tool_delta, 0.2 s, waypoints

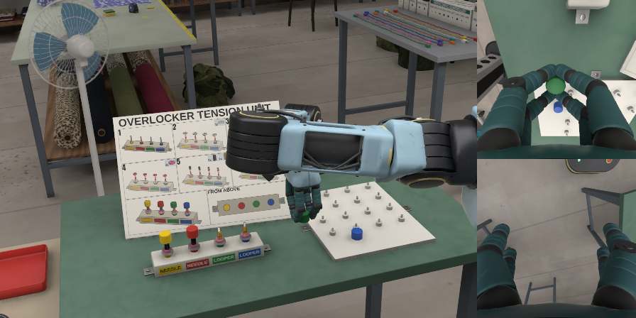R 829 490 1140, 0 100 0, -100 0 3, 112, tips 19 -66 131, 19 66 131, -19 66 131, -19 -66 131. L 107 664 1120, 1 100 0, -25 0 97, 0, tips 19 5 131, 19 -6 132, -19 -7 131, -19 4 131. Base. Camera 770, -2 42 91, 100 5 0

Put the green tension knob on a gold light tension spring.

R500500500500500500500 L557514487500501500500t500492496i500514493m500512495r500488494 B500500500
